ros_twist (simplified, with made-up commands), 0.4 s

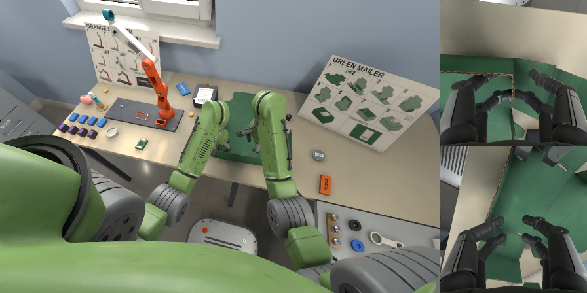R 486 -42 107, 10 -2 -99, 86 50 8, 29, tips 18 -23 147, 18 23 146, -18 23 146, -18 -23 147. L 462 117 50, 8 0 -100, -7 100 0, 50, tips 18 33 147, 18 -33 147, -18 -6 139, -18 7 139. Base. Camera 96 16 725, 48 12 -87, 24 -97 0

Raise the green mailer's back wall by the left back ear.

right_twist: {linear: {x: -0.077, y: 0.001, z: 0.002}, angular: {x: 0.09, y: 0.04, z: -0.73}}
right_gripper: {position: 0.030}
right_thumb: {thumb_x: 0.000, thumb_y: 0.000, thumb_z: 0.000}
right_index: {index_x: 0.000, index_y: 0.000, index_z: 0.000}
right_middle: {middle_x: 0.000, middle_y: 0.000, middle_z: 0.000}
right_ring: {ring_x: 0.000, ring_y: 0.000, ring_z: 0.000}
left_twist: {linear: {x: 0.000, y: 0.000, z: 0.000}, angular: {x: 0.00, y: 0.00, z: 0.00}}
left_gripper: {position: 0.050}
left_thumb: {thumb_x: 0.000, thumb_y: 0.000, thumb_z: 0.000}
left_index: {index_x: 0.000, index_y: 0.000, index_z: 0.000}
left_middle: {middle_x: 0.000, middle_y: 0.000, middle_z: 0.000}
left_ring: {ring_x: 0.000, ring_y: 0.000, ring_z: 0.000}
cmd_vel: {linear: {x: 0.000, y: 0.000}, angular: {z: 0.000}}
